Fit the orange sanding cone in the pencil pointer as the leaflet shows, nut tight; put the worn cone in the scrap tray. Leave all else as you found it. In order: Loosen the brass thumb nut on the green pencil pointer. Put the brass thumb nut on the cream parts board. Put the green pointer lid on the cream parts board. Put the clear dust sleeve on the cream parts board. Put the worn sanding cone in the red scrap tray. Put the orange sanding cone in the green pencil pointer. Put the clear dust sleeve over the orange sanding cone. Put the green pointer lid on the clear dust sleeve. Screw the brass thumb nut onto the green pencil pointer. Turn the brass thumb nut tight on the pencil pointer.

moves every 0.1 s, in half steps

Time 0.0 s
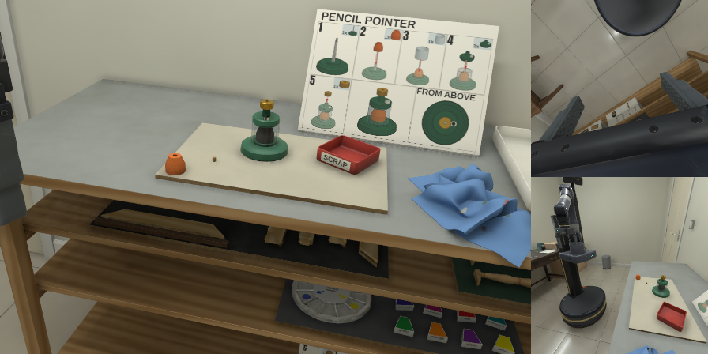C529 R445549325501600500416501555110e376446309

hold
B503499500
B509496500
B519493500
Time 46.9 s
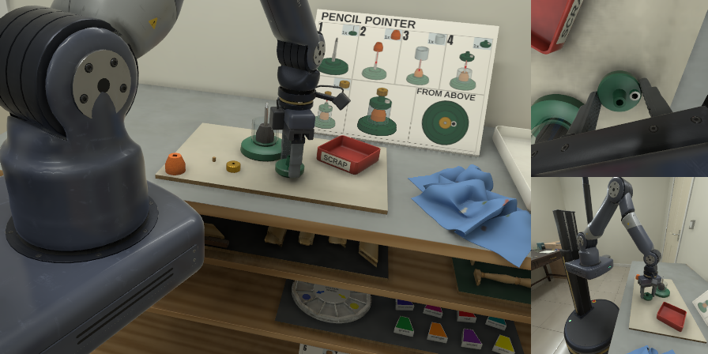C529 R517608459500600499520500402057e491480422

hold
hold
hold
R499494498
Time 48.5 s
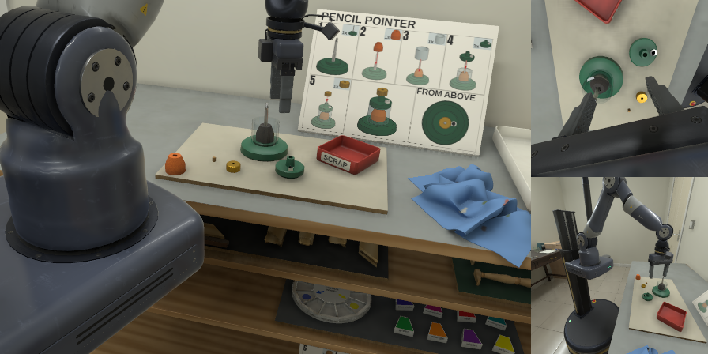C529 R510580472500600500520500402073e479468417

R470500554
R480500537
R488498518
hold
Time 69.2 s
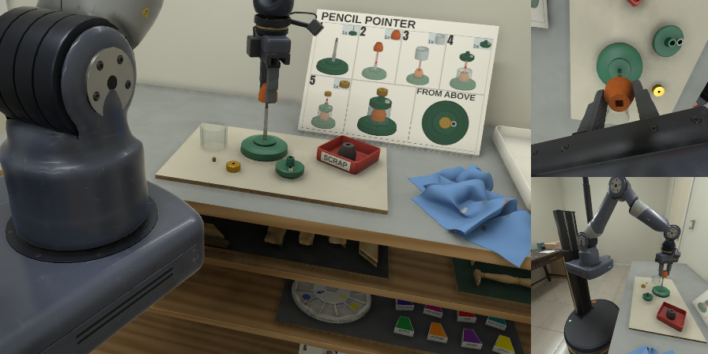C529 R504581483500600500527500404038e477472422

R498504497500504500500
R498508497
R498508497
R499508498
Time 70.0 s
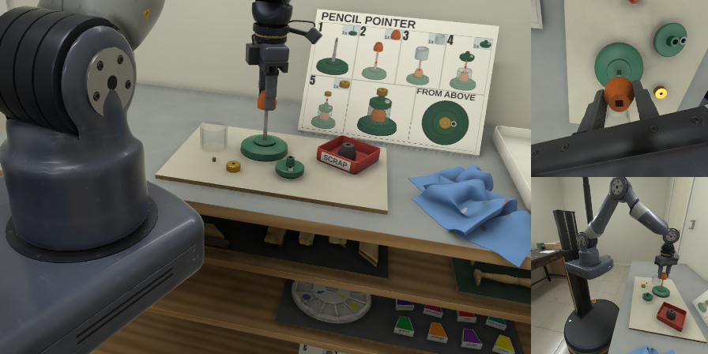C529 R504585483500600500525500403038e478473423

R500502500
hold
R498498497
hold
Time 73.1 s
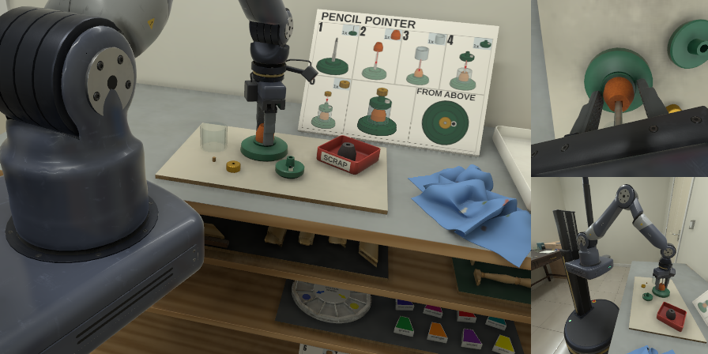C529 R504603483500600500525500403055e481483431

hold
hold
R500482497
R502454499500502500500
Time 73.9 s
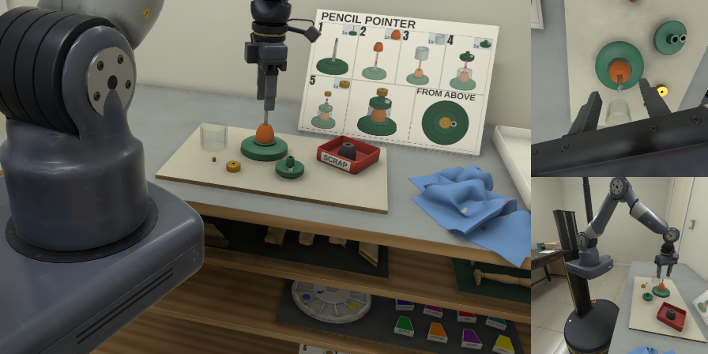C529 R503582483500600500523500403055e477473423

R460448502500502500508
R436470504500502500500
R422490504500502500514
R417500505
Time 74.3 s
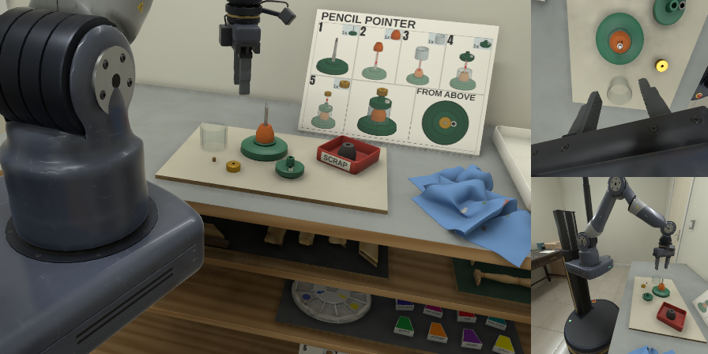C529 R489577484501600500522500402055e470468420

R426514504498502501517
R442530502
R461548501501502502500
R479562498
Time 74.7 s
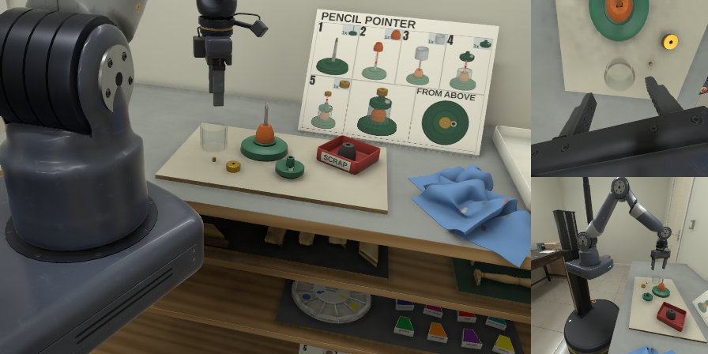C529 R477585485500600500520500402072e464470424

R490562497500502500500
R498552497500502500500
R500532500
R502514499
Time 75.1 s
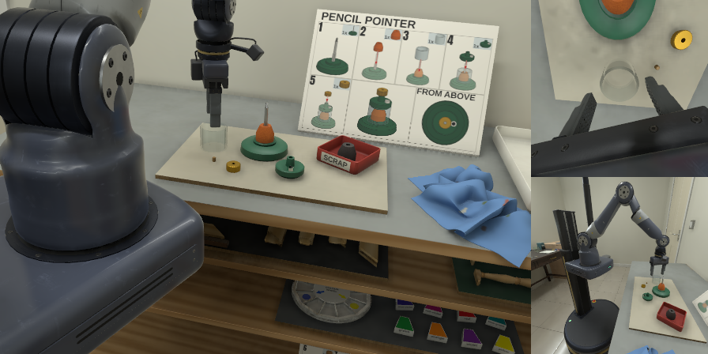C529 R477595485500600500519500402072e465475429

hold
hold
hold
R500516497
R500534497
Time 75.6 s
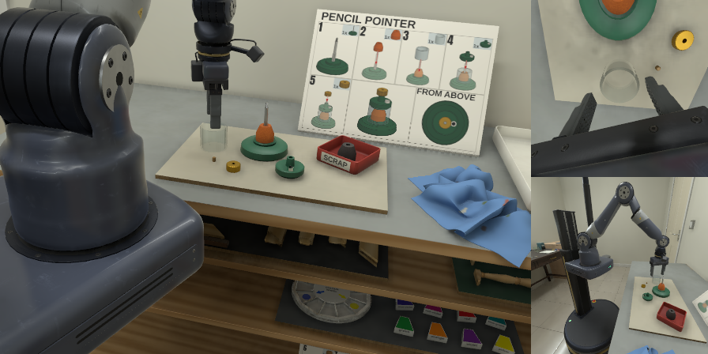C529 R477595485500600500519500402072e465476430

R500540497
R500532497
R500520497
R500508497
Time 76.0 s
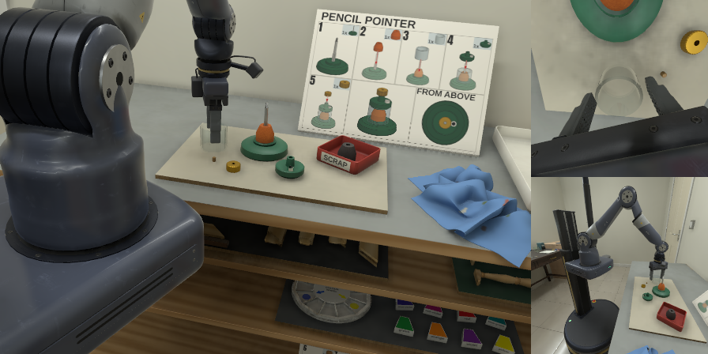C529 R477604485500600500519500402072e466480433

hold
hold
R499498498500500500481
hold
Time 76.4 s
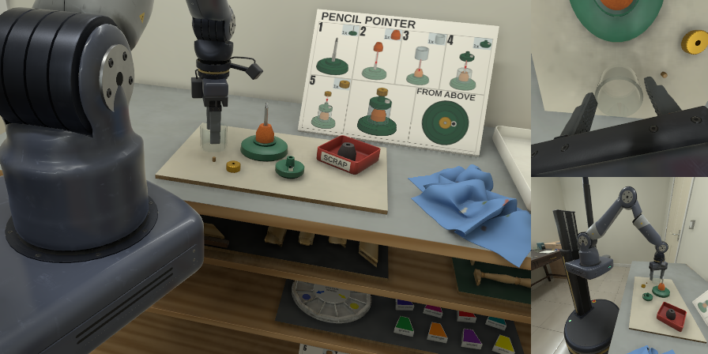C529 R477604485500600500519500402065e466481434

hold
hold
hold
hold
R500484497500500500495
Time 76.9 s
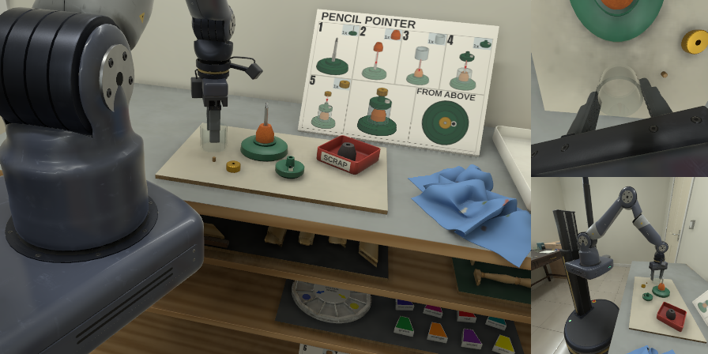C529 R476604485500600500519500402057e466481434

R502460499
R502432499
R502412499
R502404499
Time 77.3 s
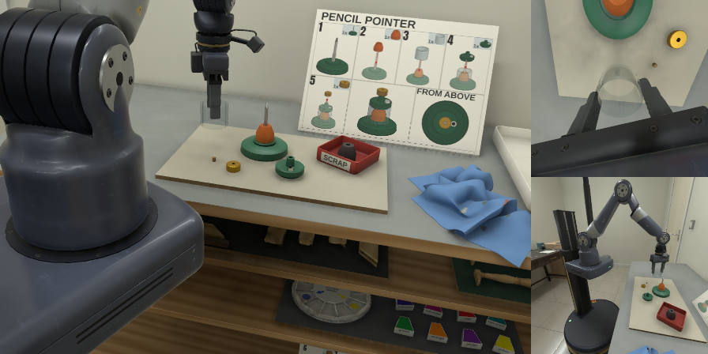C529 R477588485500600500519500402057e464473427

R503410498
R510422497
R522438496
R536454496
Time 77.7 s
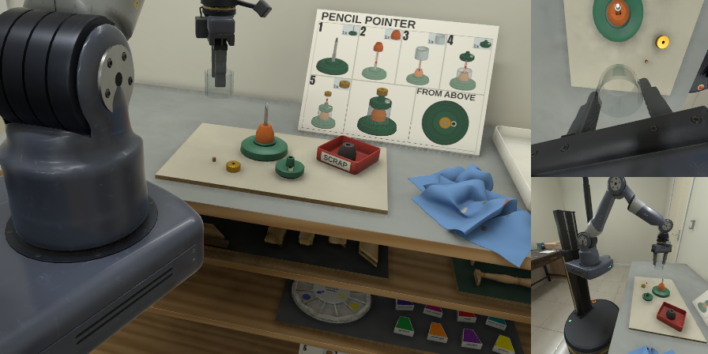C529 R480573485500600500520500402057e464466419

R548468495
R563480494
R576492492
R583504492
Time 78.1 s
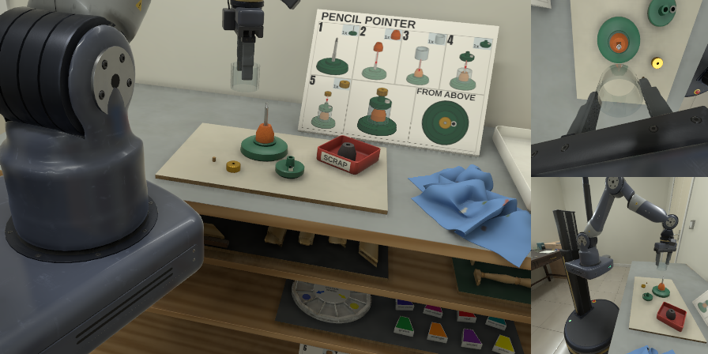C529 R494569484500600500519500402057e470466417

R576512492
R554534493
R528562495502500499500
R508582497
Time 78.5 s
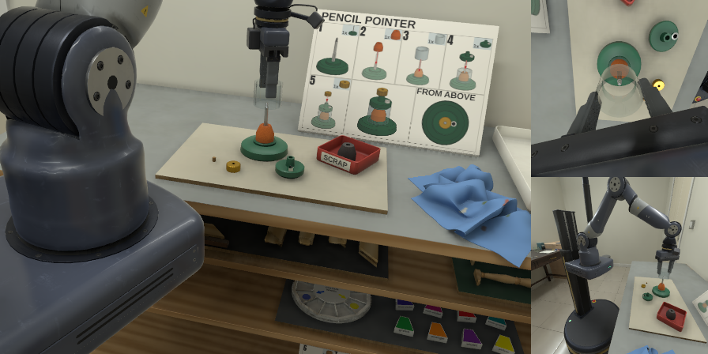C529 R504580483500600500520500402057e477471421

R500590497
R499578496
R499554496
R498530497
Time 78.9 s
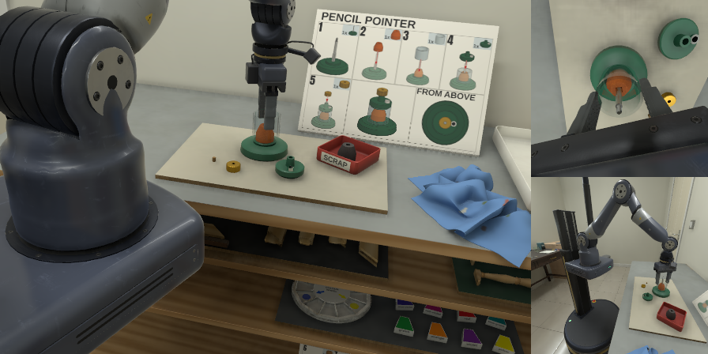C529 R504594483500600500520500402057e479478427

R499510498
hold
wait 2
R500502497
R500506497
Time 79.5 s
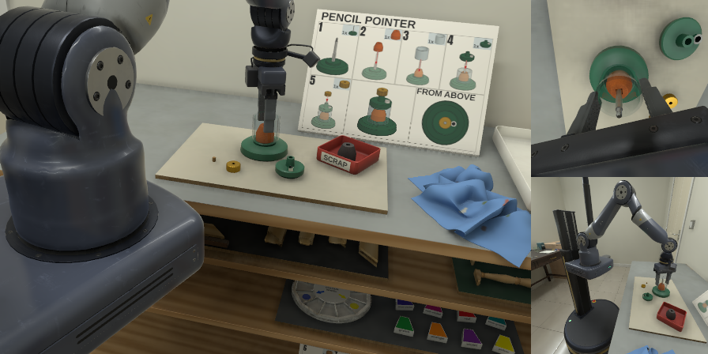C529 R504596483500600500520500402057e480479428

R499508498
R499506498
R500506497
R500506497
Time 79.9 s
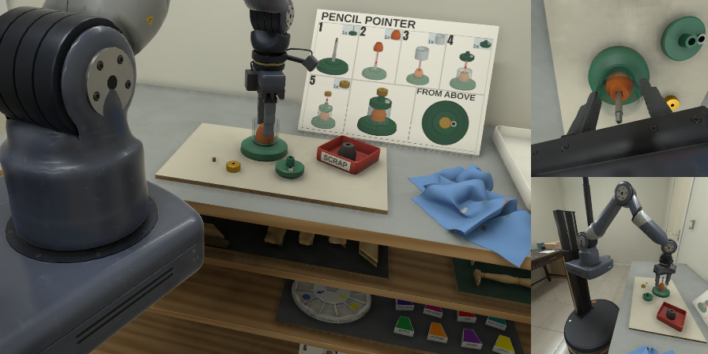C529 R504598483500600500520500402057e480480429

R500504497
hold
hold
R502500499500500500516
hold
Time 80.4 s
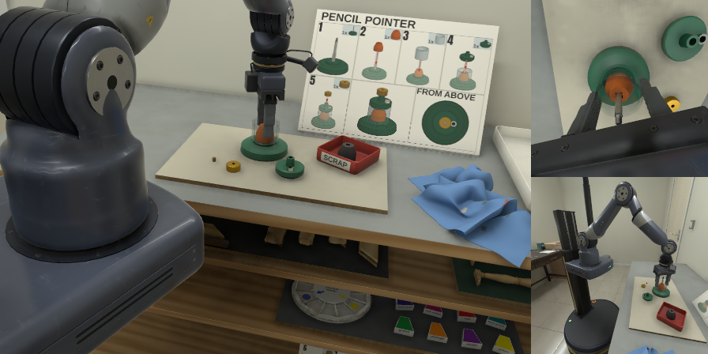C529 R504598483500600500519500402057e480481429

hold
hold
hold
hold
R499484498500502500500
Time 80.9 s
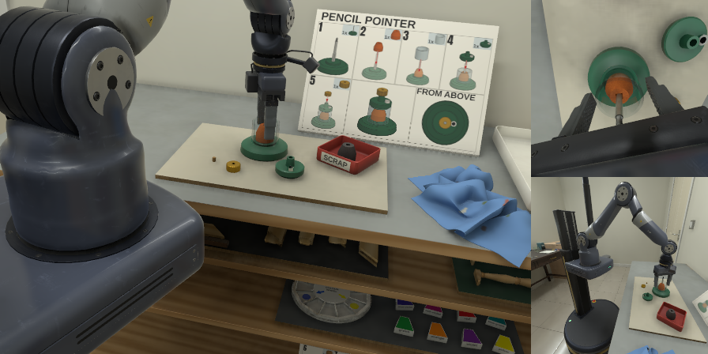C529 R504598483500600500519500402073e480481429

R499456498500504500500
R500430497500506500500
R502416496500508500500
R508422487500510500500
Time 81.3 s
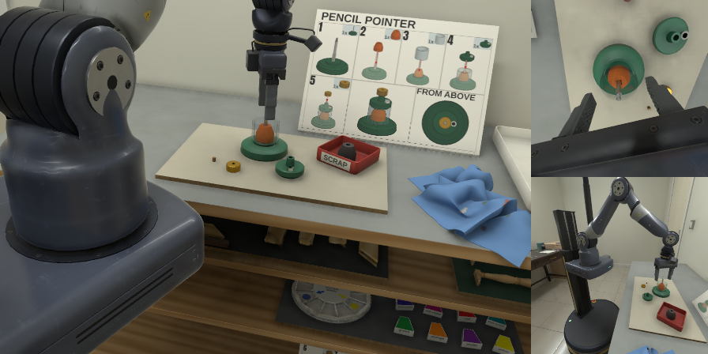C529 R504588483500600500516500401073e478474424

R515440470500510500500
R527464449500510500500
R539482430500510500500
R540498425500510500500
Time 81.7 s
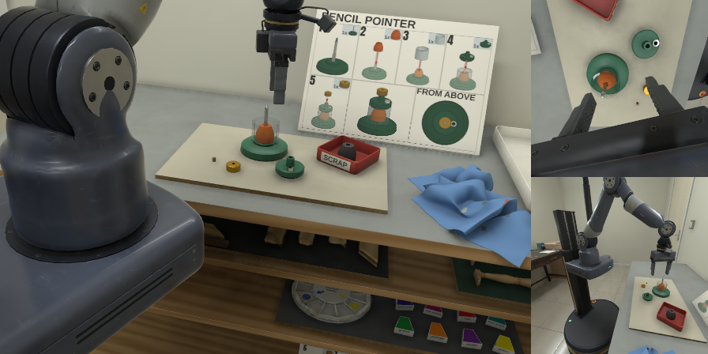C529 R510577473500600500507500400073e479467415

R536508430500510500500
R528522443500510500500
R521540458500510500500
R513558473500508500500
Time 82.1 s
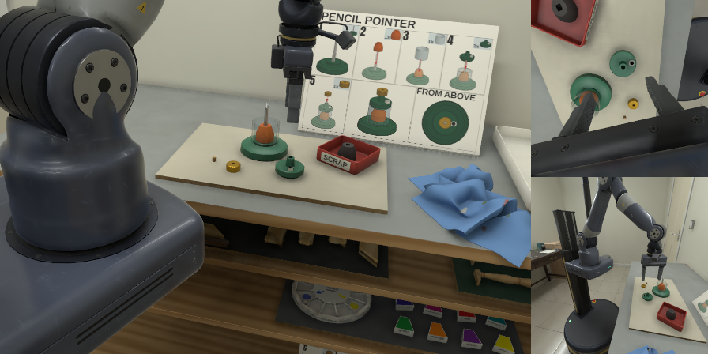C529 R516582460500600500500500400073e483465410

R507572485500508500500
R501570494500508500500
R499554498500506500500
R499532498500504500500
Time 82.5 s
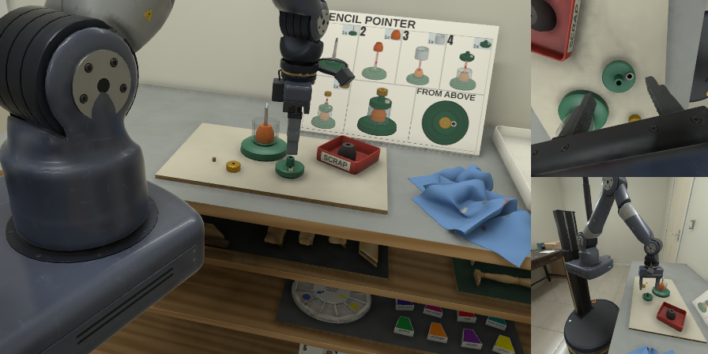C529 R517596459499600500494500400073e488472416

R500514497
hold
hold
hold
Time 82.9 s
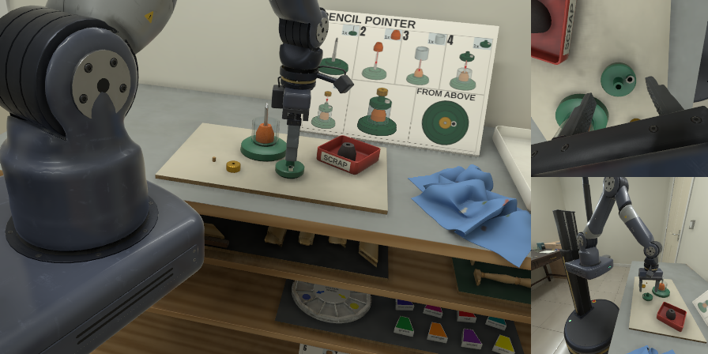C529 R517598459499600500493500400073e488473417

R499518498
R498540501499500498500
R498546501
R499538498
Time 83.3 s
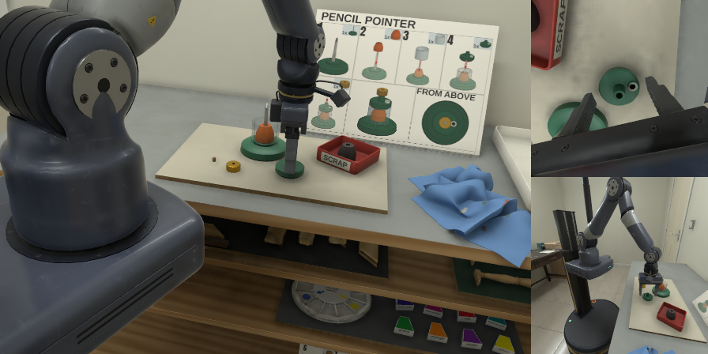C529 R517606459500600499493499400073e490477421

R499522498
R500508500
R499502498
hold
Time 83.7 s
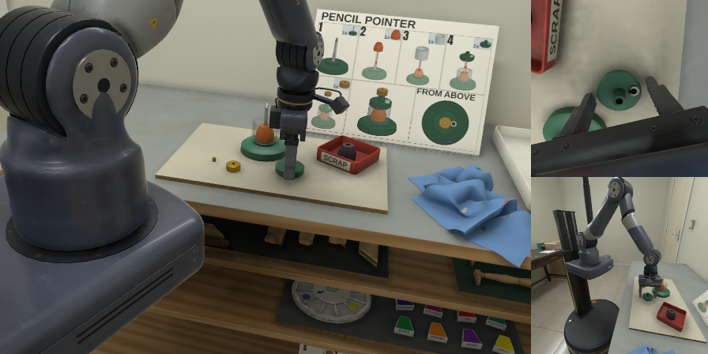C529 R517608459500600500493500400073e491480422

hold
R500498497500500500460
R500498497500500500460
R500498500500500500460
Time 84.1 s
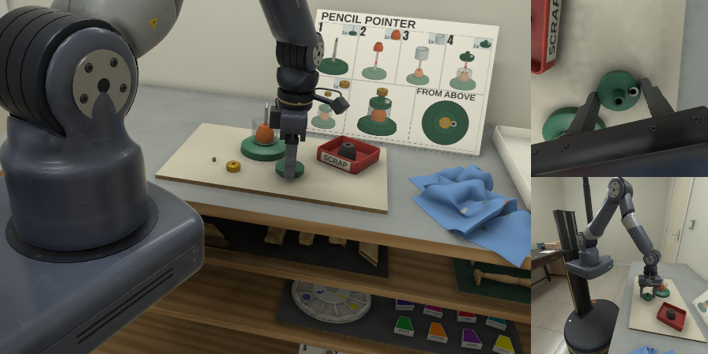C529 R517608459500600499493500400057e491480422

R500498500500500500460
R499498498502500499490
R499498498502500499490
R499496498500500500490
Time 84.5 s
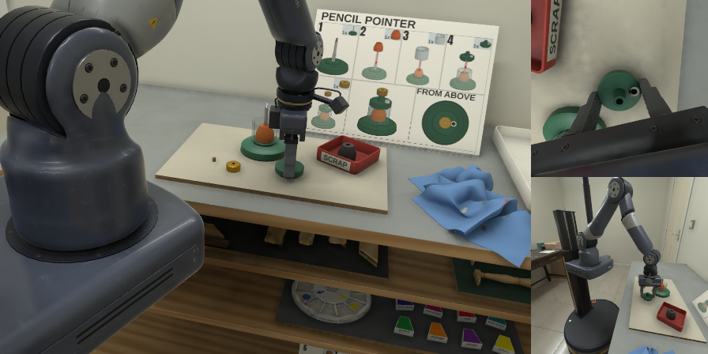C529 R517608459501600500493500400056e491479422

R502488499
R502476499
R499466498
R499456498
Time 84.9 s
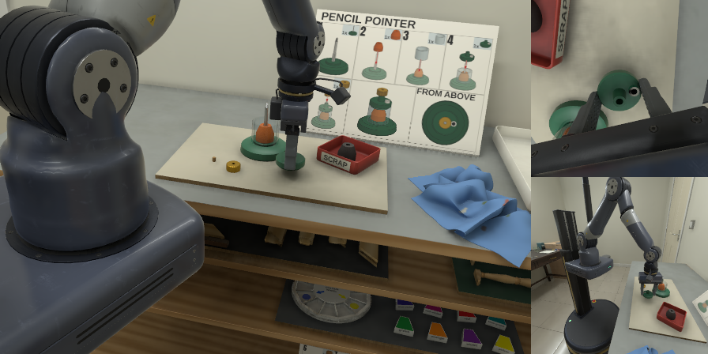C529 R517603459501600500493500400056e490477420

R499436498
R500418500
R500412500
R498416504
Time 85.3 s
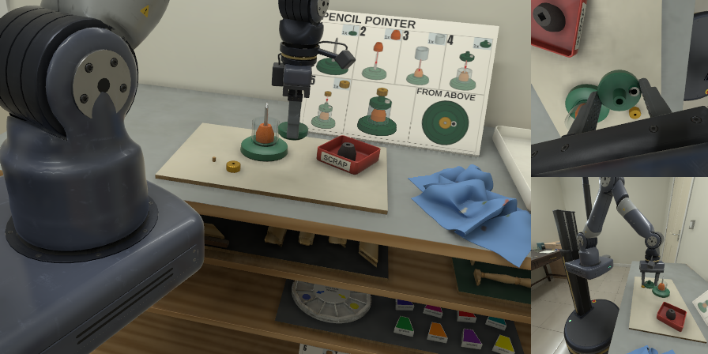C529 R517588459501600500493500400056e485468413

R494430512
R489446523
R480462534
R475474545
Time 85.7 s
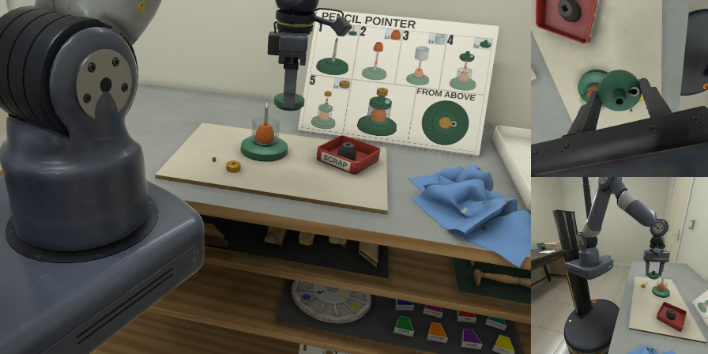C529 R513575465501600500493500400056e480464410

R468486558
R463496568
R462508567
R469516557
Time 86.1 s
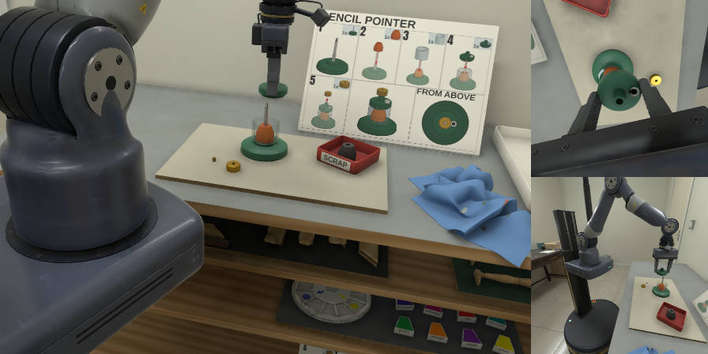C529 R506575479501600499493499400056e477468417

R483522534
R492526513
R498516501
hold
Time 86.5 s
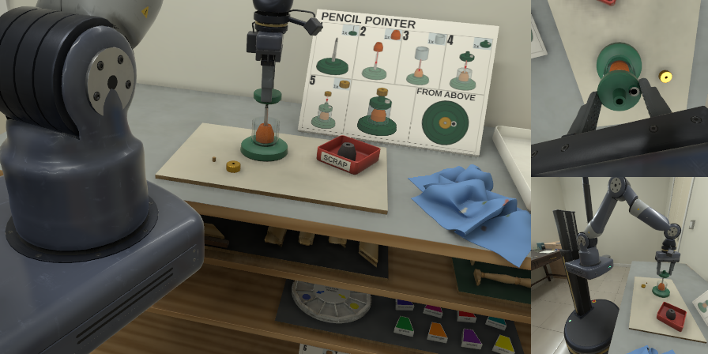C529 R504579483500600500493500400056e477471421

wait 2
R499502498
R499506498
R499508498
R499506498
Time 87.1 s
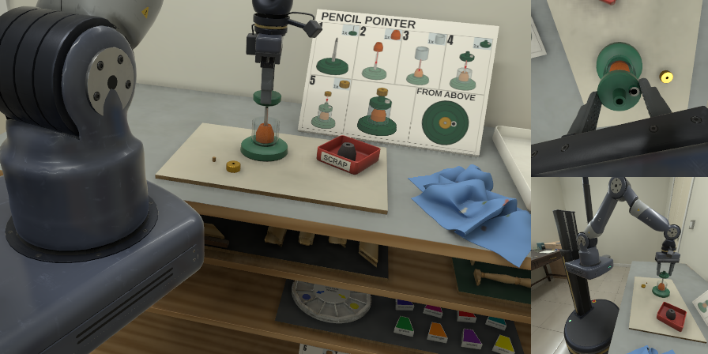C529 R504581483500600500493500400056e477472422

R500506497
R499508496
R499508496
R499506498
